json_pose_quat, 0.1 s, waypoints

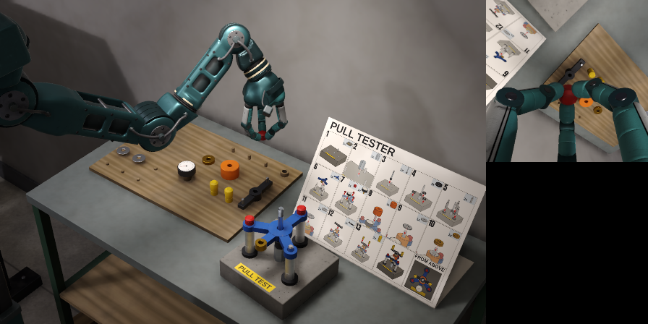R 567 -248 289, 0 0 -100, -20 98 0, 13, tips 0 -13 151, 13 8 152, -15 8 151. Base. Camera -565 -1063 1271, 63 49 -61, 61 -80 -1
{"arm": {"position": [0.567, -0.248, 0.289], "rotation": [0.000, -0.101, 0.995, 0.000], "gripper": 0.013, "thumb": [0.000, -0.013, 0.151], "index": [0.013, 0.008, 0.152], "middle": [-0.015, 0.008, 0.151]}, "base": [0.000, 0.000, 0.000]}

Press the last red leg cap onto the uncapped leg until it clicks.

{"arm": {"position": [0.550, -0.279, 0.289], "rotation": [0.000, -0.069, 0.998, 0.000], "gripper": 0.028, "thumb": [0.000, 0.015, 0.132], "index": [-0.025, -0.011, 0.118], "middle": [0.023, -0.012, 0.118]}, "base": [-0.001, 0.000, 0.000]}
